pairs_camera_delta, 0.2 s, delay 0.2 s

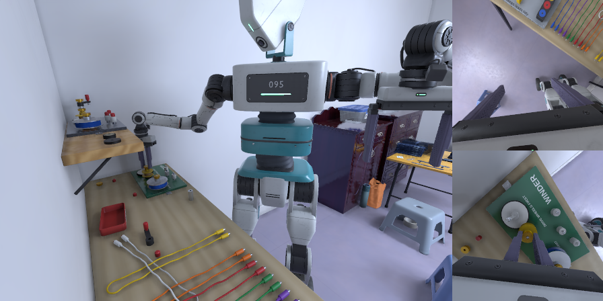R -428 82 1171, 3 95 31, 98 4 -21, 28. L 417 19 524, 3 95 32, -96 -6 27, 128. Base. Camera 515, -3 -95 -32

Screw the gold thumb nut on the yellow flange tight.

R: position x=-1 y=-1 z=-1 rotation rx=+1.4 ry=+44.5 rz=+14.9 grip=-9 | L: position x=+0 y=+0 z=+0 | base forward=+0 left=+0 turn_left=+0.0
